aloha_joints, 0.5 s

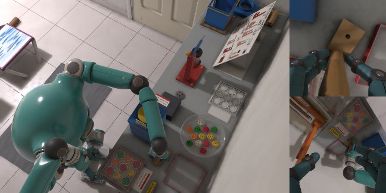R joints 39 129 48 125 -46 95 130, 298 -228 384, 43 -1 -90, -39 90 -19, 70, tips 0 -44 146, 12 43 146, -12 43 146. L joints 119 21 -84 67 98 -84 -124, 525 -87 55, 0 1 -100, 97 -25 -1, 30, tips 0 23 145, 12 -24 147, -12 -23 147. Torso joints 396. Base. Camera 530 -414 1440, -8 43 -90, 99 13 -2
[2.085, 0.370, -1.471, 1.172, 1.708, -1.462, -2.162, 0.24, 0.000, 0.023, 0.145, 0.012, -0.024, 0.147, -0.012, -0.023, 0.147, 0.674, 2.248, 0.838, 2.177, -0.798, 1.660, 2.262, 0.55, 0.000, -0.044, 0.146, 0.012, 0.043, 0.146, -0.012, 0.043, 0.146, 0.396, 0.000, 0.000, 0.000]

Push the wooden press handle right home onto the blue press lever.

[2.079, 0.369, -1.473, 1.172, 1.704, -1.458, -2.163, 0.05, 0.000, 0.021, 0.146, 0.012, -0.015, 0.147, -0.012, -0.019, 0.146, 0.674, 2.248, 0.837, 2.177, -0.798, 1.659, 2.262, 0.56, 0.000, -0.044, 0.146, 0.012, 0.042, 0.147, -0.012, 0.042, 0.147, 0.396, 0.000, 0.000, -0.001]
